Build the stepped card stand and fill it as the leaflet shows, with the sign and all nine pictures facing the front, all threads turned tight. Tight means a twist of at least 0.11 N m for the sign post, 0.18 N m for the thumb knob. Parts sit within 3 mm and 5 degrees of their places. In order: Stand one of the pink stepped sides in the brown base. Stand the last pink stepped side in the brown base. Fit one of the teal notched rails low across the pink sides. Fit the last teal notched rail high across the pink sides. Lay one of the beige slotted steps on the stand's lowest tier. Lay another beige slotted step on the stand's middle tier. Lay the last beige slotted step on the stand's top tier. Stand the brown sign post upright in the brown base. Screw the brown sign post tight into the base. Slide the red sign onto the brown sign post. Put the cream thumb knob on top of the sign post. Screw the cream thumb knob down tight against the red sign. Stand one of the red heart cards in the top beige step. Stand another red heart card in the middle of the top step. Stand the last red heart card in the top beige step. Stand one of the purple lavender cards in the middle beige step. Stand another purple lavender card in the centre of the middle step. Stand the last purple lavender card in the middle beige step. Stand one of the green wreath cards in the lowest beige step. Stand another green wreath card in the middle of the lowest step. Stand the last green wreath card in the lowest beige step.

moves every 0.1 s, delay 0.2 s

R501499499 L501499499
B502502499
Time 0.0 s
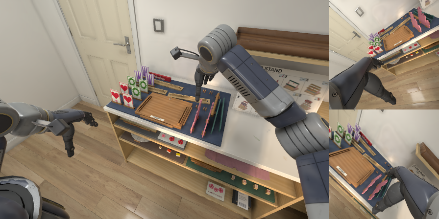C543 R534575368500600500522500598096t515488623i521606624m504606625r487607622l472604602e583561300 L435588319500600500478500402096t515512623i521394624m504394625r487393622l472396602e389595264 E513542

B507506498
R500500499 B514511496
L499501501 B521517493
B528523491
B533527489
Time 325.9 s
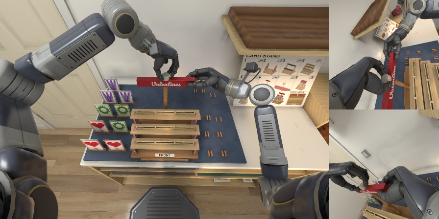C555 R525589352403526498498501600019t515530624i521564626m504564625r488564622l473566609e586618261 L502581352500600500416500445029t521476624i524430625m505432624r490459557l478459551e411554311 E500554

Lt497501500l500500502
Lr500500502l501500502
Lr500500502
Rt500503499 L500499499500490500500r500500502l500500502
L500499499500471500500r500500502l500500502e505496504
Re501499502 L500499499500457500500e516501508
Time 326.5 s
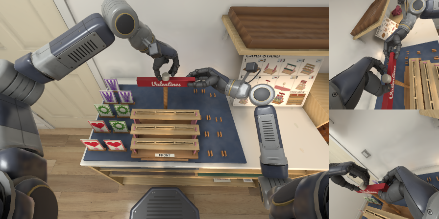C555 R525589352403526498498501600019t515530624i521564626m504564625r488564622l473566609e586618261 L502581352500600500416500445036t515479624i524428625m506428625r490460564l479461557e411554311 E500554

L500499499500450500500
Rt500503500 L500499499500453500500
L501498499501473500500
L500499499
L499500499500499501500
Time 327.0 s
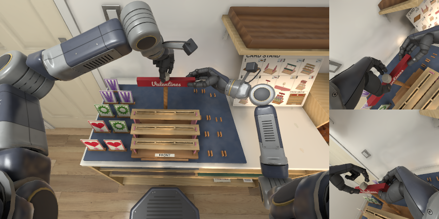C555 R525589352403526498498501600019t515530624i521564626m504564625r488564622l473566609e586618261 L502581352501600499476500403036t515479624i524428625m506428625r490460565l479461559e419550315 E500554

Lt500495500i500504500m500505500
Rt500502499
Lt500495500i500504500m500506500
Lt500496500i500504500m500505500
L499499499t500499500i500504500
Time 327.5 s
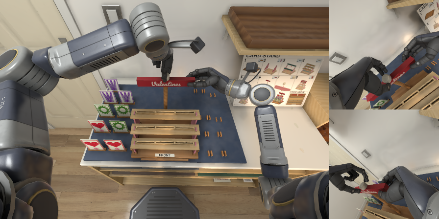C555 R525589352403526498498501600019t515530625i521564626m504564625r488564622l473566609e586618261 L502581352500600500483500401029t515475624i524431625m506432626r490460565l479461559e421549316 E500554

Lt500498499i499500500m500502499
Lt501486496i499505499m500507497r500499499l500500499
Lt502475492i499510497m499512495r500500497l501500497
Lt502473490i499511496m499513494
Lt502478493i499509497m499512495r500500497l501499497
Lt501484495i499506498m500509496r500500497
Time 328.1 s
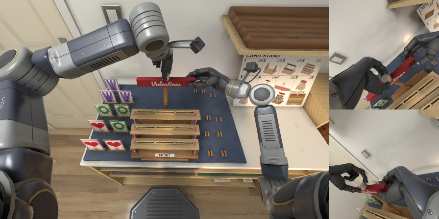C555 R525589352403526498498501600019t515530624i521564626m504564625r488564622l473566609e586618261 L502581352500600500483500402021t516472624i523436625m506436625r490460564l479461558e421549316 E500554

Rt500502500 Lt501484496m500508497r500500497l500500498
L499499499500501500500t500485496i499505499r500500497l500500498
L499499499500506500500t500486497l500500498
L500500499500510500500i499505499m500507498r500499498l500499498
L500500499500511500500t500487497
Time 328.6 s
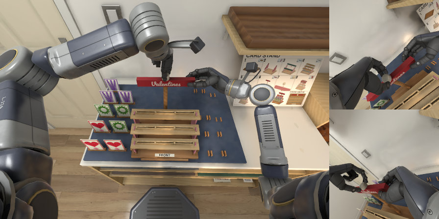C555 R525589352403526498498501600019t515530624i521564626m504564625r488564622l473566609e586618261 L502581352500600500482500402021t516472624i524436625m506436625r491460559l479460554e421549316 E500554

L499500499500512500500t500488497i499505499m500506498r499499498l500499499
L500500499500512499500t499487496r499499499l500499499
L500500499500511499500t497487496i500506498
L500500499500511500500r500498499
L500500499500512500500
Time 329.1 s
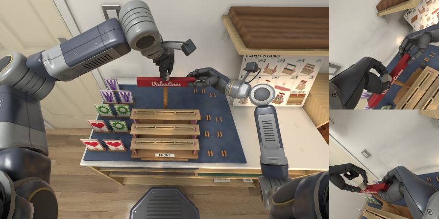C555 R525589352403526498498501600019t515530625i521564626m504564625r488564622l473566609e586618261 L502581352500600500462500407021t518472625i523435625m506437625r490459557l478459552e417552314 E500554

L500500499500512500500t495486496i499506498m500507497
L500500499500512500500i499507498e494502497
L500499499500512500500t493485495
L500499499500511500500t492484495
Rt501503499 L500500499500512499500
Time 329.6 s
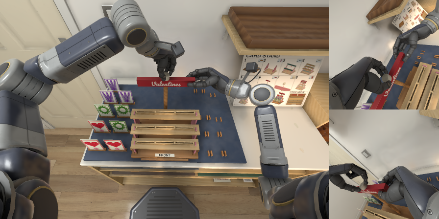C555 R525589352403526498498501600019t515530625i521564626m504564625r488564622l473566609e586618261 L502581352500600500443500418020t520471624i524435625m505437625r490457556l478458551e414555313 E500554

L500500499500512499500t490485495
L500500499500512500500
L500499499500511500500
hold
hold
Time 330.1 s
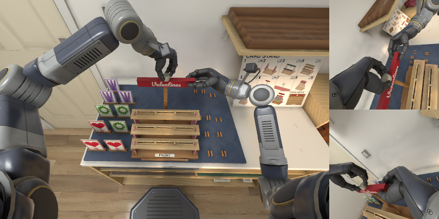C555 R525589352403526498498501600019t515529624i521564626m504564625r488564622l473566609e586619261 L502581353500600500427500431019t519471624i524435625m505438625r490457556l478458551e413558312 E500554

Lt495487496m501505498
Lt496494498i500503499m501502499
Lt500501500i500499500m500499500
Lt500502500i500498500m500498500
Rt501504499 L501500498t500502500i500497500m500497500
Lt499503500i500496500m500497500
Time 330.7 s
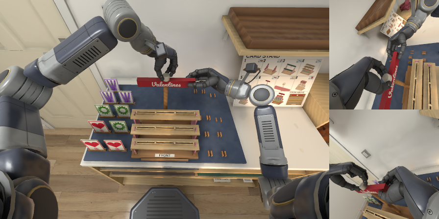C555 R525589352403526498498501600019t515529624i521564626m504564625r488564622l473566609e586619261 L502581352500600500424500435021t519472624i524434625m505437625r490457556l478458551e413559312 E500554

Lt498507500i500493500m500490500r500502502l500501502
Rt500503500 Lt497506500i500495500r500502506l500501503
Lt497504500m501494500r500500505l501503504
Lr500500503l501501505
Lr500500502
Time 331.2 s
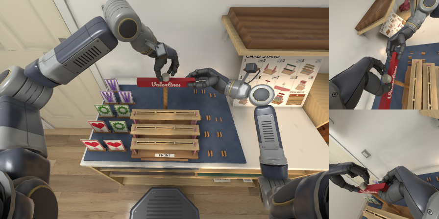C555 R525589352403526498498501600019t515530624i521564626m504564625r488564622l473566609e586619261 L502581352500600500424500435037t518479624i524427625m505427625r490459559l478459553e413559312 E500554

Lr500500502l500500503
Lr500500502
Lt499500500r500500502l500500502
Lr500500502
hold
Lr500501501
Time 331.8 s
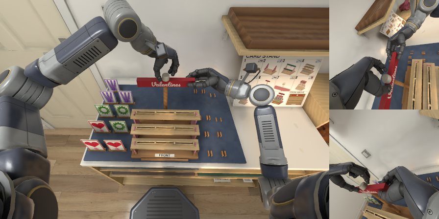C555 R525589352403526498498501600019t515530625i521564626m504564625r488564622l473566609e586619261 L502581352500600499424500435040t515481624i524426625m506426625r490459565l479461560e413559312 E500554

Rt500502499
hold
hold
L500499499
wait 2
Lt500498500i500501500m500501500
Lt500490500i500509500m500509500
Lt500488500i500511500m500511500
Lt500495500i500505500m500505500
Lt501492498i499502499m500502499r500500499l500500499
L500499499t502480493i498507497m500506496r500500497l500500497
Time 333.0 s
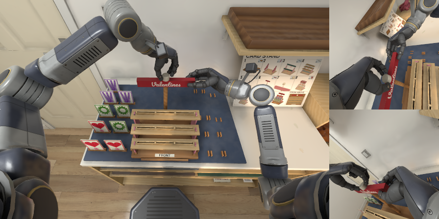C555 R525589352403526498498501600019t515530624i521564626m504564625r488564622l473566609e586619261 L502581352500600499424500435025t515473625i524434625m506433625r490460566l479461560e413559312 E500554

Lt503469487i498513495m499512494l501500497
Li498513496m499512495r500500497
Lt504470488i498515496m500513495r500500497l501499498
Ll501500498
Rt500502500 Li498515495r500500497l500500498
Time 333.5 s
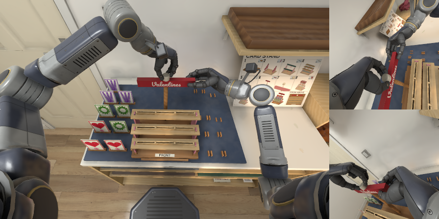C555 R525589352403526498498501600019t515530624i521564626m504564625r488564622l473566609e586619261 L502581352500600499424500435019t515470624i524435624m505435624r490460562l479461557e413559312 E500554

Lt503471488i498514495l500500498
Lt503472489i498513496m499511496r500499497l500500498
L501499499501504500500t503473490i498512496l500499498
L501499499501510500500t503474490l500499498
L500499499500512500500t503475490m500510496r499499499
L501499499500513500500t501475491i498512496m500509496r499499499l500499499
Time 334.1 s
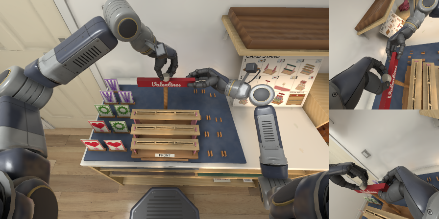C555 R525589352403526498498501600019t515530624i521564626m504564625r488564622l473566609e586619261 L502581352500600500422500437019t515470624i524436625m506436624r491459558l479460553e413559312 E500554

L501499499500513500500
L501499499500513500500
L501499498500513500500t498475491r500498499e504501502
L501499498500513500500
Rt501502499 L501499498500513500500t495476491
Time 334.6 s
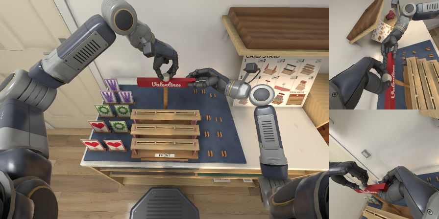C555 R525589352403526498498501600019t515530625i521564626m504564625r488564622l473566609e586619261 L502581352500600500410500457019t519470624i523435625m505437624r490458557l478459551e414562312 E500554

L501499498500513499500
L501499498500513499500
L501499498500513500500t492476490m501507497
L501499498500513500500t490475490i499514495
Rt501504500 L501499498500514500500
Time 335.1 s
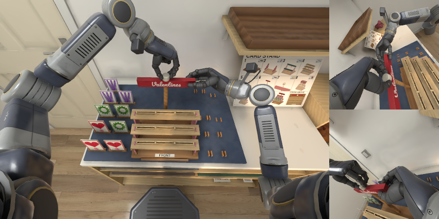C555 R525589352403526498498501600020t515529624i521564626m504564625r488564622l473566609e586618261 L502581352501600500402500479018t522470624i523435625m505438624r490457556l478458551e417563313 E500554

L500499498500514500500e508497504
L500499498500513500500t488475490i498513496m501508497
Rt500504499 L501499498500510500500
hold
Lt486475489i498512496
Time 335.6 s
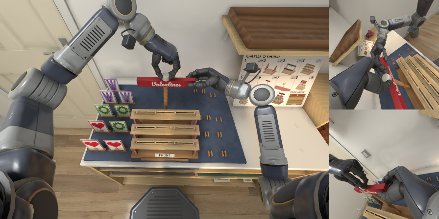C555 R525589352403526498498501600020t515529625i521564626m504564625r488564622l473566609e586618261 L502581352500600500400500503018t522469624i524436625m505437624r490457556l478458551e420562315 E500554

Rt500504499
Lt493478492i499509497m500508497
Lt495490497i500504499m500504499
Rt501504499 Lt501500500i500499500m501500500
Lt500502500i500498500m500498500
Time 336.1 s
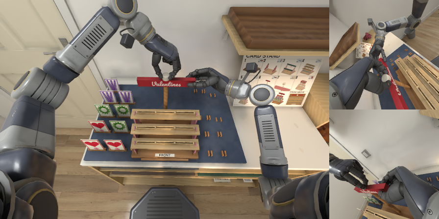C555 R525589352403526498498501600019t515530624i521564626m504564625r488564622l473566609e586618261 L502581352501600500400501507018t520470624i524437624m505436624r490457556l478458551e421563315 E500554

Lt499502500i500497500m500497500
Lt499503500i500496500m500496500
Lt497508500i500492501m500493501r500501502l500501502
Lt495509500m500494501r500502506l500501503
Rt500503500 Lt495505500i500495500m500496500r500501503l501503504
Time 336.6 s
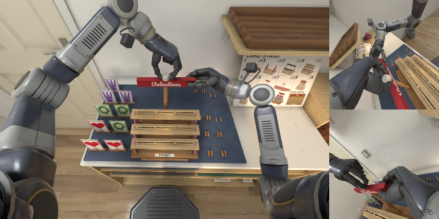C555 R525589352403526498498501600018t515530624i521564626m504564625r488564622l473566609e586618261 L502581352501600500400501507027t521475624i524432625m506432625r490457556l478458551e421562315 E500554

Lm501498500r500501506l501501505
Rt500502500 Lr500501505
Ll500500503
Rt500502499
Lr500500501l500500501
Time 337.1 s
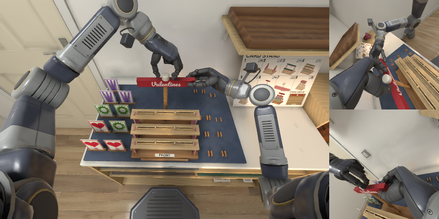C555 R525589352403526498498501600018t515531625i521564626m504564625r488564622l473566609e586618261 L502581352500600500400500507040t515481624i524426625m506426625r490459564l479461558e421562315 E500554

hold
Rt500502499
Rt500501499
Rt500499500i500502500m500502500r500502500l500502500
Rt500494500i500506500m500507500r500507500l500507500 L499496499
Rt500493500m500506500 L499490499t500498500m500502500
L499481499500499500500t500490500i500509500m500510500
L499473498t500488500i500511500m500511500
L490473495500494500500i500510500m500505500e492484498
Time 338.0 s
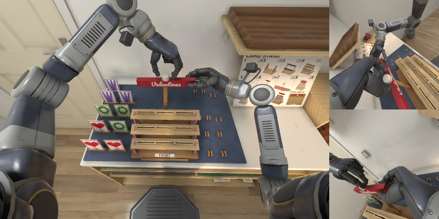C555 R525589352403526498499501600028t515525624i521569626m504569625r488570622l473572609e586618261 L502579352501600500400501507039t515481624i524426625m507427625r490459566l478461559e421561315 E500554

L478477490500487500500t500496500i499504500m500504500
R503498498 L466490486500483499500t500500499i499499500m500502500
R508497498 L459504484501482498500t500493498i499502499m500505498r500500499l501500499
R517494500501500499500 L457513483500482499500t500501500i500499500m500501500r500501500l501500500e457519470
R525492500501499497500 L457518483500482499500t500495499i500503500m500503499r500500499e460519466
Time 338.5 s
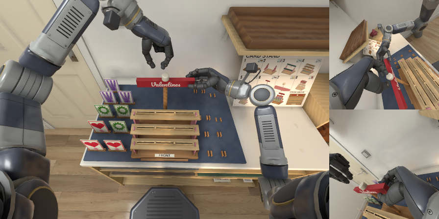C555 R526589352403526498498501600032t515523624i521570626m504570625r488571622l473573609e586618261 L493568349501600500401501490017t515469624i523437625m507438625r490459566l478461559e412557312 E500554

R529492498500498492500 L459522483500483499500t501490497i500505499m499505498r500500497l500500498e463523462
R529492495500497486500 L459525482500483499500t501486496i499507498m499507497e468525459
R527493491501496483500 L462530483500483500500t499505502i500498501m500496502r500500502l500500501
R525496486501496482500e526478503 L466535483500483500500i501496502r500500502l500500502
R523499482501496481500e523480498 L471538481500483499500t499510503r500500502
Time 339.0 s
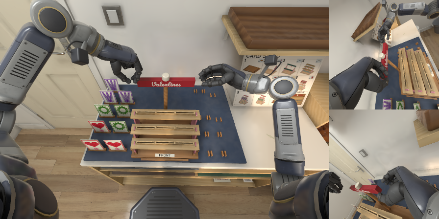C555 R539586352407538496496501600032t515523624i521570626m504570625r488571622l473573609e595612263 L470578340504600502410504457000t516458621i523442624m506444623r490460563l479461557e391569292 E500554

R520500479502496481500e519483495 L477539478501482499500r500500501l500500501
R518502477502495482500 L482537475501482500500
R516504475502495482500 L485534474501482500500
R513505474503496482500 L487530476500483500500
R511506474503496481500 L488527478500483500500
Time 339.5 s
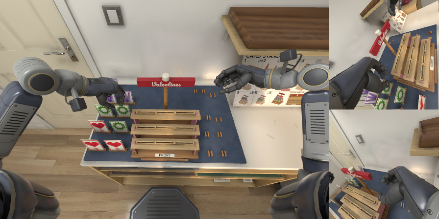C555 R552587342427567491488501599032t515523624i521570626m504570625r488571622l473573609e607603262 L455599330504600504430506429014t515468624i524438626m506438626r490460566l478461560e384588264 E500554

R510507473503496481500 L489525479501482500500e516523455
R509507473503496482500 L491523480501482500500e520520456
R511507473503495482500 L492521483501482500500e522517459
R513506474503495482500 L493520485501482500500e517509463
R515505475504496482500 L493519487501482500500e493483472
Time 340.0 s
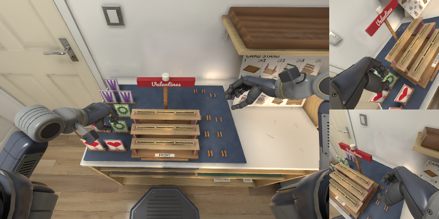C555 R560591328455589491481500598032t515523624i521570626m504570625r488571622l473573609e611600255 L449615318504600507458508410014t515468624i524438626m506438626r490460566l478461560e393603238 E500554

R516504476505496482500 L494519489501483500500e475464484
R516503479504496483500 L495517491501485500500e480471493
R514503481503497486500 L497514494501486500500e493490499
R511503485503497489500 L499512497500490500500e497498503
R507502491502498493500 L500512499500496500500e497497502
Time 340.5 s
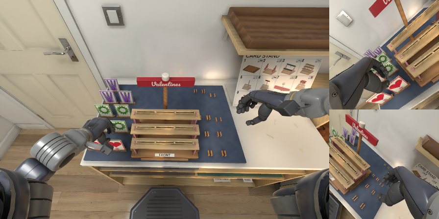C555 R569595315488599497474500596032t515523624i521570626m504570625r488571622l473573609e614597245 L445625312501600510490510401015t515468624i524438626m506438626r490460566l478461560e390595225 E500554

R503500495 L500508500e497496501
R501500498500500499500
R500500499 L500500499
hold
hold
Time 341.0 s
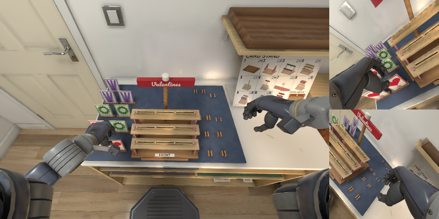C555 R573596311500600500471500596032t515523624i521570626m504570625r488571622l473573609e613597240 L445630312500599510498510401015t515468624i524438626m506438626r490460566l478461560e389594225 E500554

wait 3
R500499499
hold
hold
L499503499e498497502
L499507500e495494504
L499513500499499500500e493493506
L500517500t500496500i500505500m500505500e493492508
